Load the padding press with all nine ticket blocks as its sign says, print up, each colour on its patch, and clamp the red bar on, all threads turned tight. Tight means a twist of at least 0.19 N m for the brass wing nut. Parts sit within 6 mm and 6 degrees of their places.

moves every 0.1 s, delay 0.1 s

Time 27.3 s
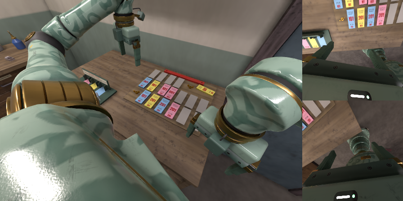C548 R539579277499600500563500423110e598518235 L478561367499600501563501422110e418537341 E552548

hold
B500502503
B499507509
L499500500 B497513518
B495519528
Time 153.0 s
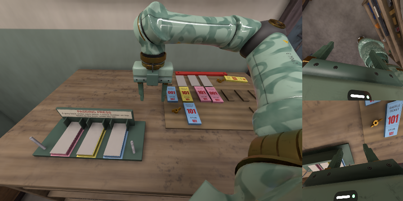C541 R507564331499600499600501498062e581520334 L394582206500600500580500561110e400549136 E463541

R542501537
R543501537
R543501537
R543504537
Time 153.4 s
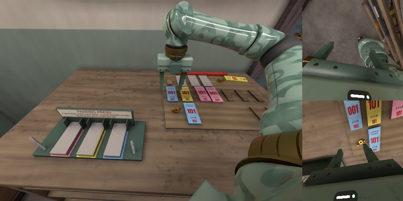C541 R524564348499600499600501498062e594527329 L394582206500600500580500561110e400549136 E463541

R541509536
R537520533501499499500
R532530527
R521531517
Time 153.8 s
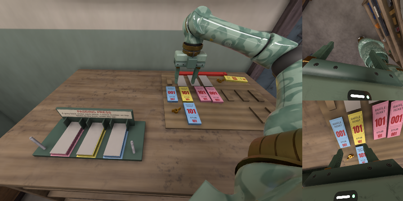C541 R540570363499600499600501499062e601532324 L394582206500600500580500561110e400549136 E463541

R510527508
R503516502
hold
hold
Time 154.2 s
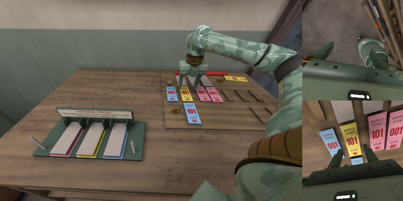C541 R544580366500600500600500499062e602534323 L394582206500600500580500561110e400549136 E463541

hold
R500509500
R501518499
R501520499
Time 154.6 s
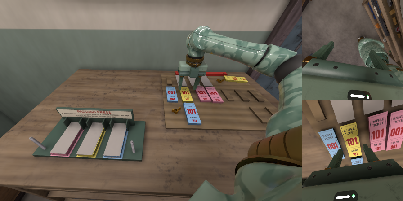C541 R544583366500600500600500499062e603535323 L394582206500600500580500561110e400549136 E463541

R501518499
R500514499
R500509500
R500504500
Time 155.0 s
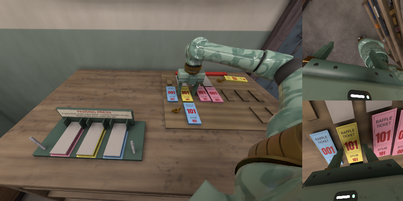C541 R544590366500600500600500499062e603536323 L394582206500600500580500561110e400549136 E463541

hold
hold
R500499499500500499482
hold
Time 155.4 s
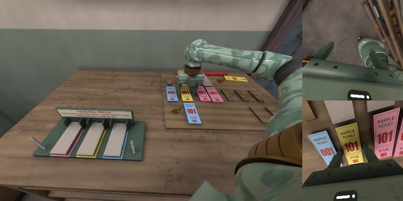C541 R544590366500600500600500499062e603536323 L394582206500600500580500561110e400549136 E463541

hold
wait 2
R501500500500501500494
R501497500
R500486500
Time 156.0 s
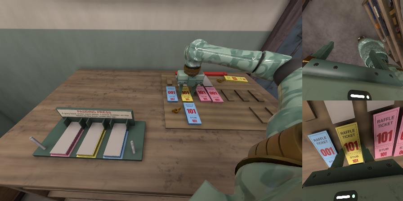C541 R544590366501600500600499498049e603536323 L394582206500600500580500561110e400549136 E463541

R499471499
R495458496
R490451492
R479455485
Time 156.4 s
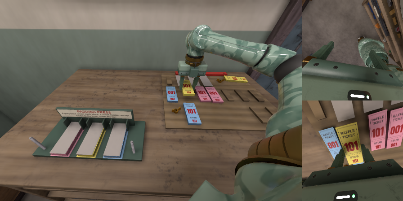C541 R542574364500600500600500498049e601533324 L394582206500600500580500561110e400549136 E463541

R469464477e484482511
R461478471e481483512
R457489468499500501500e479486513
R456496467e476488513
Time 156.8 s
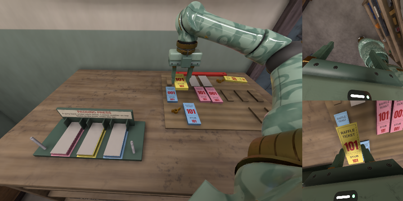C541 R527564353501600500600499498049e593527330 L394582206500600500580501561110e400549137 E463541

R456498467e472486511
R456499466
R455500466500500501500
R455500466
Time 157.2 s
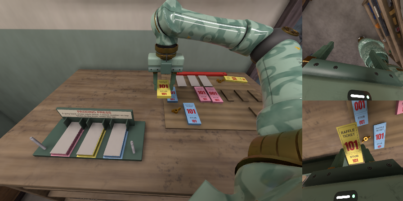C541 R508563338501600500600499498049e579520335 L394582206500600500580501561110e400549137 E463541

R455500466
R455500466
R455500466
R455499467500501501500
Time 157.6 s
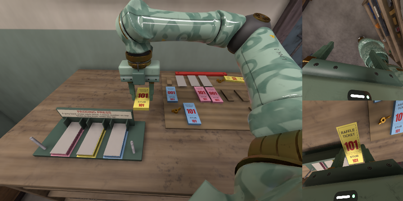C541 R489563323501600500600499498049e559514337 L394582206500600499580501561110e400549136 E463541

R455499467
R455500466
R456500466e449496491
R455500467
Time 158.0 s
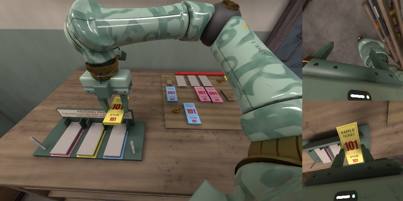C541 R470563308502600500600498497049e537509334 L394582206500600499580501561110e400549137 E463541

R456502468
R460511473
R467522481
R480527493
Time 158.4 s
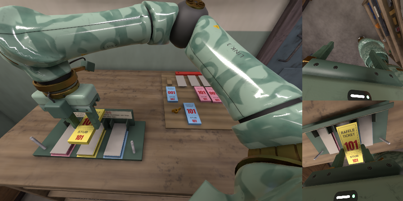C541 R453568296502600500600498497049e518510327 L394582206500600500580500561110e400549137 E463541

R493525502
R499515504
hold
hold
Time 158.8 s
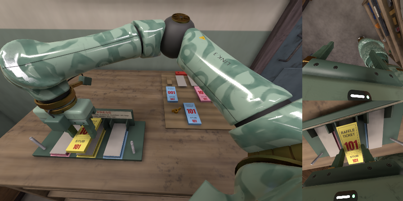C541 R451575297501600500600499497049e516515328 L394582206500600500580500561110e400549136 E463541

hold
R501504505
R502510509500500501500
R502517508
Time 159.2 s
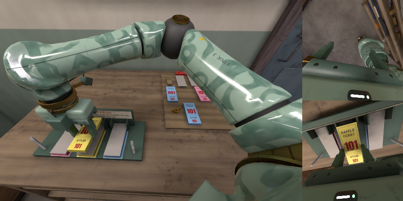C541 R451577299500600500600500497049e517517329 L394582206500600500580500561110e400549136 E463541

R501521504e500518505
R500517501
R500510500500500500513
R501505499
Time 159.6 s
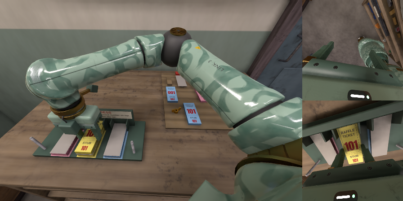C541 R451584300500600500600500497054e517522331 L394582206500600500580500561110e400549137 E463541

hold
R500500500
R500497500
R500485500
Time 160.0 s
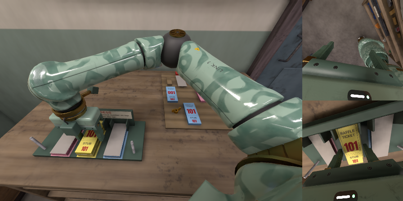C541 R451585300500600500600500497062e517523331 L394582206500600500580500561110e400549136 E463541

R502471500
R510460503
R521457508
R534467515
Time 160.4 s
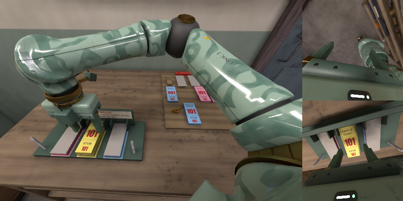C541 R456569302499600500600501497062e523512330 L394582206500600500580500561110e400549137 E463541

R545482519e547493514
R551493521e552502514
R553498521e554505511
R553499521
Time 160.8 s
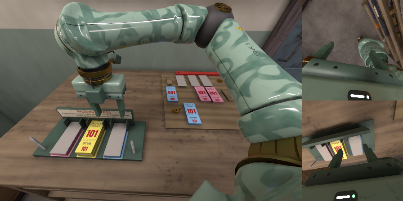C541 R476564311499600500600501497062e545511336 L394582206500600500580500561110e400549136 E463541

R553500521
R553501520
R554501520500499499500
R554500520
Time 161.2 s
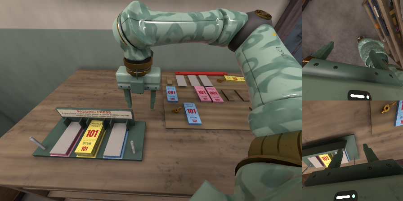C541 R499564320499600500600501498062e570515336 L394582206500600500580500561110e400549136 E463541

R554500519
R554500518
R554501516
R555502514
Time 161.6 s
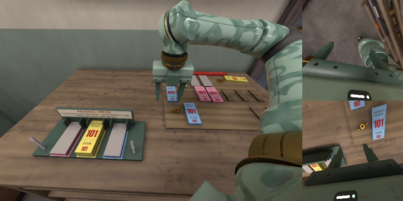C541 R521564329498600500600502498062e593523328 L394582206500600500580500561110e400549136 E463541

R555506511
R548519508
R539531506
R524533503
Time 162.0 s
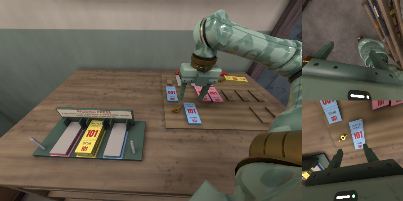C541 R542572333499600500600501498062e610536316 L394582206500600500580500561110e400549136 E463541

R510528501
R502515500500500499500
R501504500
hold
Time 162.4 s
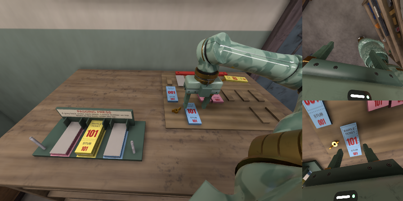C541 R544579333500600500600500498062e613538313 L394582206500600500580500561110e400548136 E463541

hold
R500509499
R501519498500499499500
R501522498
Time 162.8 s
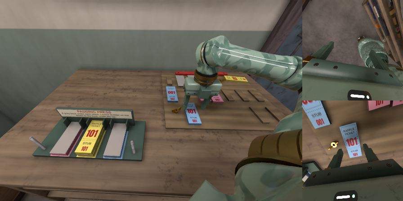C541 R544583333500600500600500499062e613539313 L394582206500600500580500561110e400549136 E463541

R500519499
R500514500
R501509500
hold
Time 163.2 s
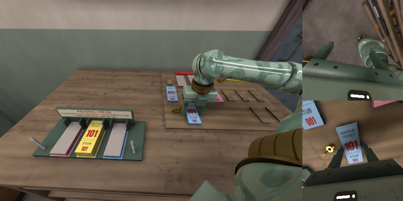C541 R544590333501600500600499499062e614539312 L394582206500600500580500561110e400548136 E463541

R500501499
hold
R500500500500500500482
R500499500
hold
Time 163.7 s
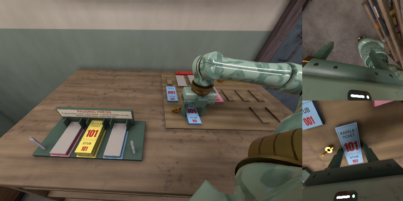C541 R544591333500600500600500499049e614540312 L394582206500600500580500561110e400549136 E463541

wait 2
R500499500500500500494
R500493500
R500480500
R499467499
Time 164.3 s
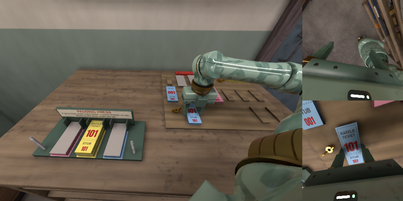C541 R544588333500600500600500499049e613539313 L394582206500600500580500561110e400548136 E463541

R496457499
R489454498
R478456495
R467467492500501500500e472475524
